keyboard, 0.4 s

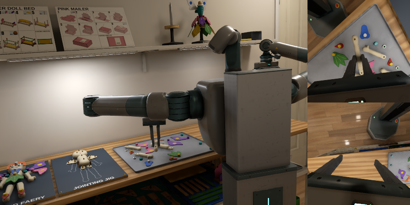R 649 245 1493, 0 100 0, -98 0 -19, 128. L -24 495 1395, 0 100 0, -100 0 5, 21. Base. Camera 1356, -1 18 98, 100 8 0

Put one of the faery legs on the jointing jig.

R> a1 s1 L> a91 r3 s47 q7 x1
